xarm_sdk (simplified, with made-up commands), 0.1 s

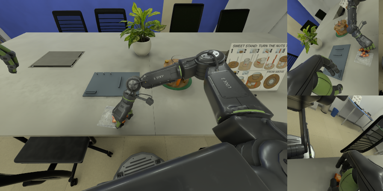R 330 14 20, -1 0 -100, -58 82 1, 17, tips 17 25 107, 17 70 108, 7 44 74, -10 40 66, -21 39 60. L 425 314 339, 0 0 -100, -48 88 0, 29, tips 15 -25 125, 24 -68 125, 7 -69 125, -10 -40 66, -21 -39 59. Base. Head -16 50. Camera 96 -19 506, 61 -17 -77, -27 -96 0
right.set_servo_cartesian([329.9, 13.6, 19.9, 179.6, -0.3, -144.7])
right.set_gripper_position(150)
right.move_thumb(17.0, 24.6, 106.6)
right.move_index(16.9, 69.6, 107.9)
right.move_middle(6.5, 43.6, 73.9)
right.move_ring(-9.7, 40.1, 66.1)
right.move_little(-21.3, 39.2, 59.7)
left.set_servo_cartesian([424.6, 313.7, 339.2, 179.9, 0.1, -151.3])
left.set_gripper_position(253)
left.move_thumb(14.8, -25.0, 124.7)
left.move_index(23.7, -68.4, 125.3)
left.move_middle(6.6, -68.6, 124.8)
left.move_ring(-9.7, -40.1, 65.7)
left.move_little(-21.1, -38.7, 59.2)
base.move(0.0, 0.0, 0.0)
head.move(-15.6, 50.4)

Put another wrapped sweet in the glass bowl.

right.set_servo_cartesian([324.0, 8.8, 0.0, 179.6, -0.4, -143.1])
right.set_gripper_position(158)
right.move_thumb(16.6, 24.0, 106.9)
right.move_index(16.3, 70.1, 107.8)
right.move_middle(6.5, 43.7, 73.1)
right.move_ring(-9.7, 40.1, 66.2)
right.move_little(-20.7, 39.2, 59.1)
left.set_servo_cartesian([424.6, 313.4, 339.3, 179.8, 0.1, -151.3])
left.set_gripper_position(257)
left.move_thumb(14.7, -25.1, 124.7)
left.move_ring(-9.7, -40.1, 65.0)
left.move_little(-20.5, -39.0, 58.4)
